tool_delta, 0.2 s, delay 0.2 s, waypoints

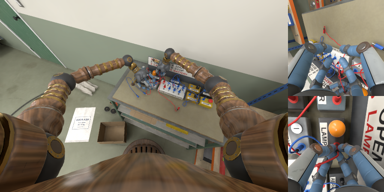R 167 816 738, -12 98 16, 92 5 38, 5, tips 0 -13 179, 16 5 182, -4 12 180, -9 -2 176. L 57 724 505, 63 71 -33, -77 50 -39, 34, tips 0 27 179, 27 0 179, 0 -27 179, -26 0 179. Base. Head 0 60. Camera 919, 0 87 50, 100 0 0

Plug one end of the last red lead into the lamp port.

R499501506500501500495t500524485i459495471m504466474r527502481 L500500500500500500501t500500500i501500500m501499499r500501500 B500500500 E501500
